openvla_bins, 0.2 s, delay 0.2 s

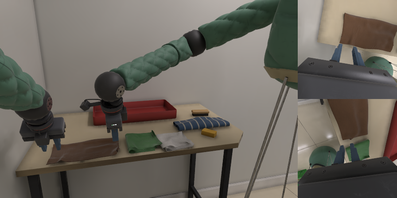R -119 127 735, -3 79 62, -21 -61 76, 18. L -318 155 680, -11 70 71, 98 -6 20, 32. Base. Camera 417, 0 -96 -28

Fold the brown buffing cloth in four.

126 124 137 120 108 115 57 132 126 129 123 128 127 74 128 128 128
